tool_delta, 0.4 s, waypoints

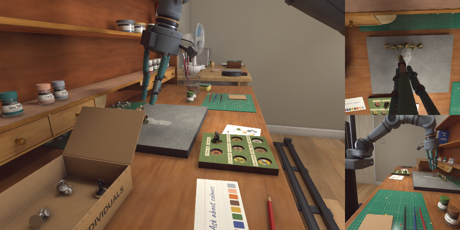R -71 145 594, -27 96 -1, -40 -10 91, 24. Base. Camera 245, -1 32 95, 100 2 0

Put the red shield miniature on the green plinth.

R501501551500500501500 B500500500
